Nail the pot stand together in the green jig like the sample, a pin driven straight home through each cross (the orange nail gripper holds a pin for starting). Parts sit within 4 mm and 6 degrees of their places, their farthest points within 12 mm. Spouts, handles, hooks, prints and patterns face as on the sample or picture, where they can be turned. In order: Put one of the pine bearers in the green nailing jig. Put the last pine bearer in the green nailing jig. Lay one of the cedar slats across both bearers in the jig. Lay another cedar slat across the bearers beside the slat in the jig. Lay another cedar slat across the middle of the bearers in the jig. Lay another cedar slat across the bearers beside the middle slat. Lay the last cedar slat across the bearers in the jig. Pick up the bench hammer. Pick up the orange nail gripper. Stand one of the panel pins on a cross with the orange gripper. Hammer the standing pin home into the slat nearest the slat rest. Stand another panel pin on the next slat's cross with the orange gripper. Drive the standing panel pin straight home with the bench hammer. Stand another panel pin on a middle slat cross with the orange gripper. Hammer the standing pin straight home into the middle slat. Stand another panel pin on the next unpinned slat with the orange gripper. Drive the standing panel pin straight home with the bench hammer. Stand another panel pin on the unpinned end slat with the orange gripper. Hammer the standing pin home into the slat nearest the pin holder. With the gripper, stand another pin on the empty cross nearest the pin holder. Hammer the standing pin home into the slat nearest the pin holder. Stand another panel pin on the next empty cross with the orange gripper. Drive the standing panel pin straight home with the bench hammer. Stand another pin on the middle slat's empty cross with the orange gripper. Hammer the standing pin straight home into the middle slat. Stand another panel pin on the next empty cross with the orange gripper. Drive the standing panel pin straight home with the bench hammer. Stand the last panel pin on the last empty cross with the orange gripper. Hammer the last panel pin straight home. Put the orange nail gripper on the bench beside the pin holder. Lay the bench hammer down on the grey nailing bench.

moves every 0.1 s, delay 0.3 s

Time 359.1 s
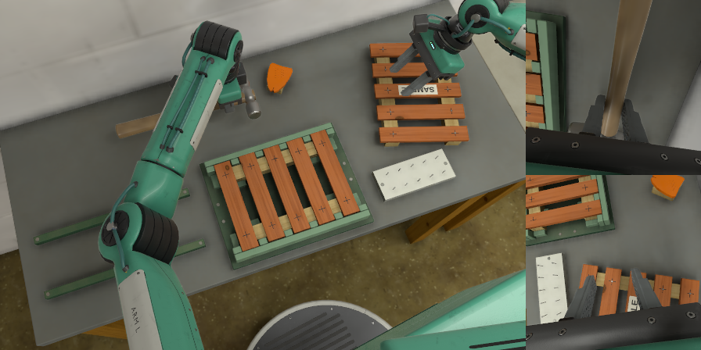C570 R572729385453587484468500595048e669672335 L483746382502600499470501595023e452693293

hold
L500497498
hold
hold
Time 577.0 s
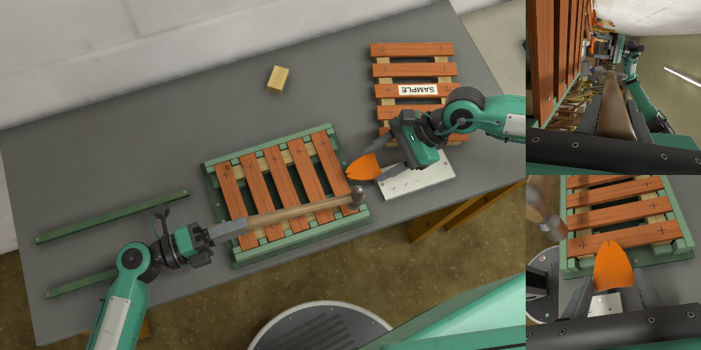C570 R559747345437575478468501595055e676678325 L495731311594491532491400497032e426732202

L484590493490501526500e479485495
L482580492492500523500e481486494
L505458500505500485500e514510503
L514435503507500479500e518513505
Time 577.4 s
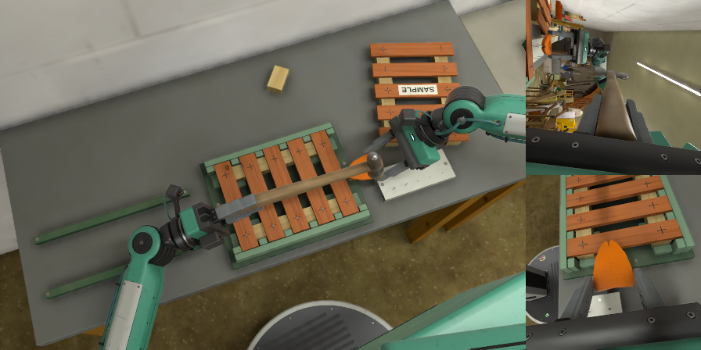C570 R559747345437575478468501595055e676678325 L500718317592475532476403493032e431736208

L493540495497501510500e494495498
L486568494493500518500e487490494
L504457501505500486500e512509503
L513432503507500480500e516512505
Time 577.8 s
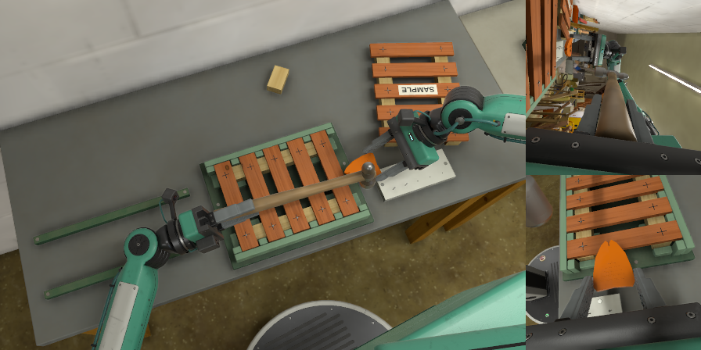C570 R559746345437575478468501595055e676678325 L499722317593479532480402494032e430735207

L493534494497500509500e495496497
L483575492492500520500e485489493
L494491497501500496500e502502499
L505444501506500482500e512509502
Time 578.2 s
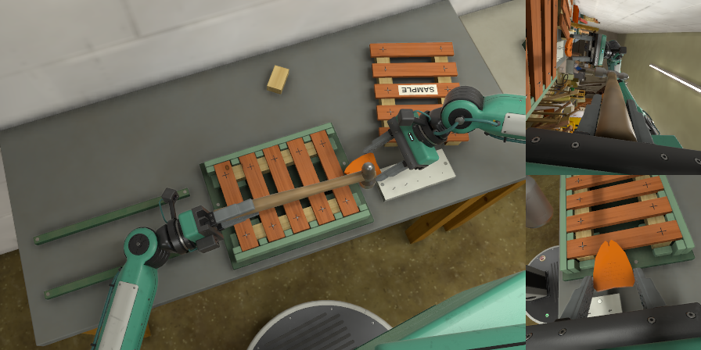C570 R558747345437575478468501595055e676678325 L499722317593479531480402494032e430735208

L497477497504500492500e504503499
L490518494499500503500e497498496
L491515497e497498498
L497502499500500498500e504503500
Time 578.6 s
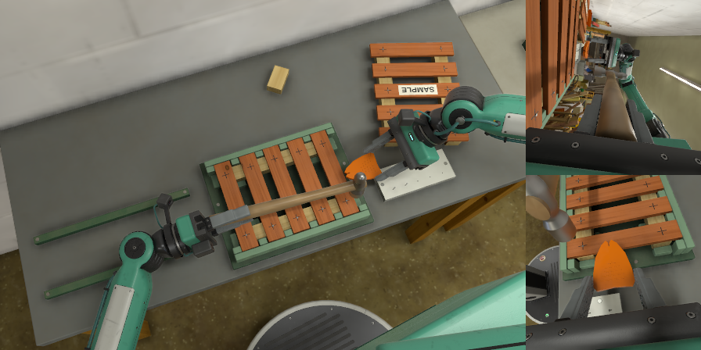C570 R558747345437575478468501595055e676678325 L496727316594486532486401497032e427733206

Le506504500
Le505504500
Le505504500
Le504504500
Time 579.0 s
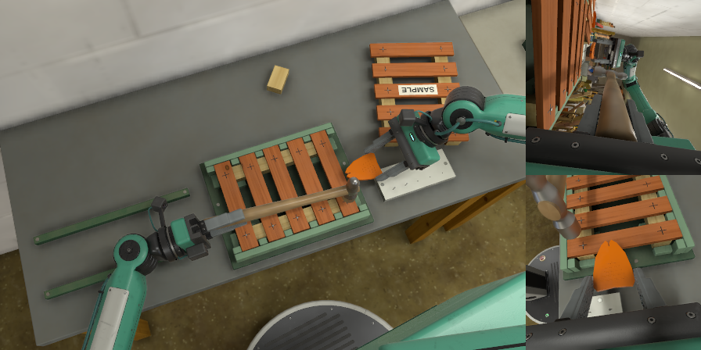C570 R559747345437575478468501595055e676678325 L493733315594492532492400499032e425732205

Le504503501
Le504503500
L502494499502500496500e505504501
L509478501503500490500e511509503
L516460503505500484500e518514507
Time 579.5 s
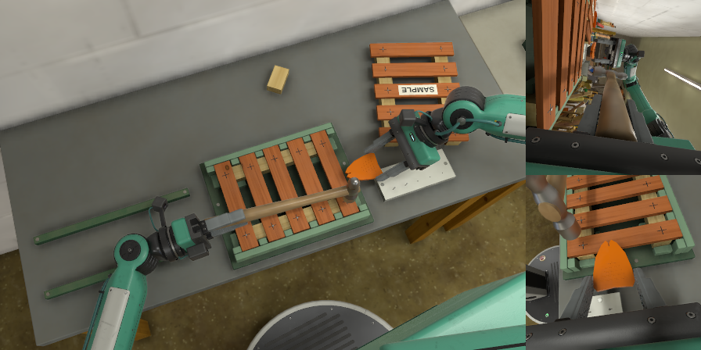C570 R559747345437575478468501595055e676678325 L493733315594492532492400499032e426732205

L518450504506500482500e522516509
L513466503505500488500e516511508
L494545497496501513500e492494499
L478607492489501531500e476483494
